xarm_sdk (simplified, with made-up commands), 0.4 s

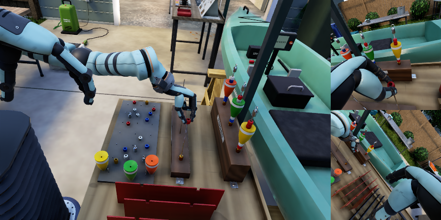R 408 -230 446, 0 0 -100, 100 0 0, 81, tips 13 -10 103, 18 89 104, 3 90 105. L 676 -30 210, 17 -47 -87, -94 -34 0, 4, tips 13 -26 104, 14 -48 106, 6 -38 53. Base. Camera 515 -477 616, 15 76 -63, 99 -14 7
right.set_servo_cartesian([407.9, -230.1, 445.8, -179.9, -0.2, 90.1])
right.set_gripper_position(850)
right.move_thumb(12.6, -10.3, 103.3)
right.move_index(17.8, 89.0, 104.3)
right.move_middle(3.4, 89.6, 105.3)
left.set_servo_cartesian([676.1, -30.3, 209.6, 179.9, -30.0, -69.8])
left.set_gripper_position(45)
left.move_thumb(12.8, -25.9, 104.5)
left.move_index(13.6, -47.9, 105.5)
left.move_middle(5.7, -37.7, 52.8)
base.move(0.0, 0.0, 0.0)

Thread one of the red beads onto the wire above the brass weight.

right.set_servo_cartesian([407.6, -229.2, 446.1, -179.9, -0.1, 90.1])
left.set_servo_cartesian([675.9, -29.2, 183.7, 180.0, -30.1, -69.8])
left.set_gripper_position(0)
left.move_thumb(14.8, -36.9, 100.5)
left.move_index(15.2, -38.0, 102.1)
left.move_middle(5.7, -37.1, 53.4)
base.move(-0.1, -0.2, 0.0)
